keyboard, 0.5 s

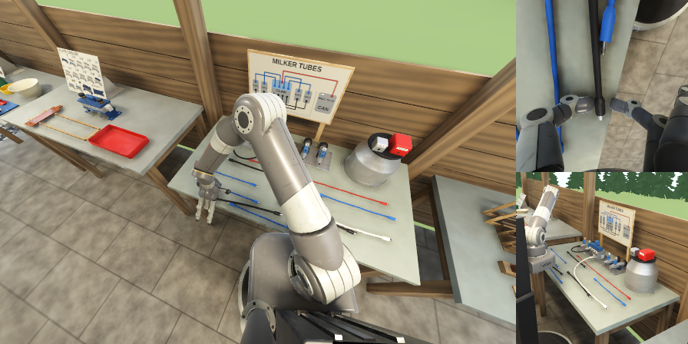R -237 858 398, -6 100 0, -28 -2 -96, 24, tips 0 -25 157, 30 125 157, 0 23 160, -30 125 157. Base. Head 2 56. Camera 863, 0 83 56, 100 0 0

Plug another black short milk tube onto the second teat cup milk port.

> d1 f3 w1 q5
